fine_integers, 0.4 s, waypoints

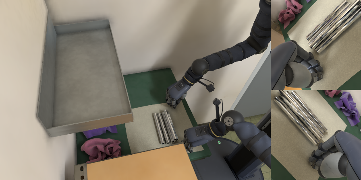R 368 -214 17, 0 0 -100, 98 19 0, 0, tips 14 47 122, 21 52 126, 4 51 125, -13 51 121, -28 53 109. L 386 -18 15, 0 0 -100, -97 26 0, 0, tips 14 -41 125, 21 -54 126, 4 -52 125, -12 -50 121, -28 -52 109. Camera 713 286 818, -18 -62 -76, -96 28 -1
36842,-21368,1652,-20016,-24209,-12,0,1400,4733,12198,2119,5234,12556,394,5067,12459,-1289,5089,12135,-2785,5284,10949,38602,-1812,1514,-19094,24926,-61,0,1440,-4144,12476,2111,-5353,12566,362,-5179,12541,-1225,-4986,12115,-2777,-5224,10938

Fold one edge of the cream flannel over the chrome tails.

36879,-21370,2375,-20015,-24207,-7,1445,1418,3117,12376,2205,6229,12627,295,6129,12579,-1288,6085,12125,-2834,6237,10945,38559,-1710,2101,-19099,24935,-28,1412,1544,-3253,12373,2106,-6103,12518,361,-6131,12516,-1227,-6146,12174,-2779,-6278,10938
